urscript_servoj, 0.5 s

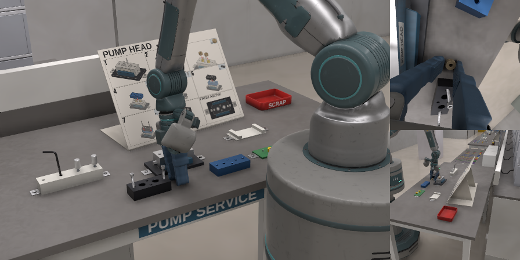R joints -36 47 117 12 28 -77, 353 263 13, -22 -4 -98, -95 -20 22, 24. Torso joints 253. Base. Camera -852 577 675, 88 -26 -39, -30 -95 -3
servoj([-0.6279, 0.8190, 2.0488, 0.2045, 0.4825, -1.3383])
rq_move(188)
set_torso([0.253])
set_base([0.000, 0.000, 0.0000])

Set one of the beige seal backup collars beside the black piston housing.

servoj([-0.6300, 0.8012, 2.0623, 0.2045, 0.4829, -1.3366])
rq_move(180)
set_base([0.000, 0.000, -0.0003])
